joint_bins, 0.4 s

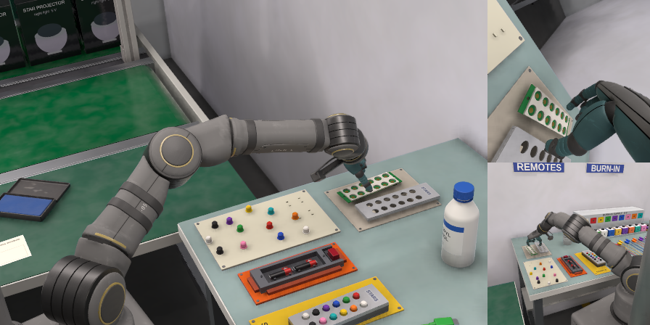R joints 149 -61 126 61 88 53 -106, 693 100 51, 39 -19 -90, 45 89 1, 35, tips 13 7 104, 13 72 105, 6 37 62. Torso joints 495. Base. Camera -159 -921 965, 41 73 -55, 84 -53 -8

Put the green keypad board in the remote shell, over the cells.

154 97 117 73 158 164 94 112 128 128 128 128 128 128 128 128 128 129 128 128 128
